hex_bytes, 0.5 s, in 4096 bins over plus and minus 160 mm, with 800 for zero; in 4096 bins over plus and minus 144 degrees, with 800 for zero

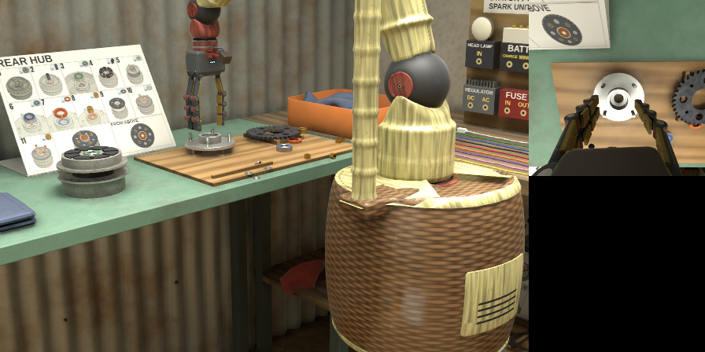R -150 376 1846, 0 100 -1, 73 1 69, 72. Base. Camera 1306, 0 27 96, 100 1 0

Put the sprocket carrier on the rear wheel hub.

7F98268888007FF80F73E800800800
